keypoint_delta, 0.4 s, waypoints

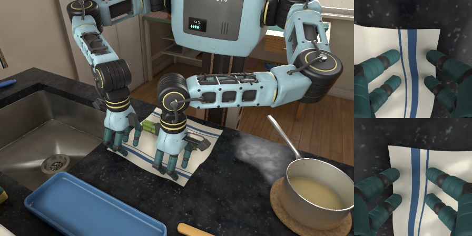R -148 467 516, 0 100 0, 50 0 87, 29, tips 19 -23 131, 19 22 131, -19 23 131, -19 -22 131. L -6 467 433, 0 100 0, -51 0 -86, 29, tips 19 23 131, 19 -23 131, -19 -23 131, -19 22 131. Base. Camera 485, 0 58 81, 100 -1 0

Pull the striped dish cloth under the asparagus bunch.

R500504500498500496502500504t500501500i500500500m500500500r500500500 L498504498498500496502500504t500501500i500500500m500500500r500499500 B500500500
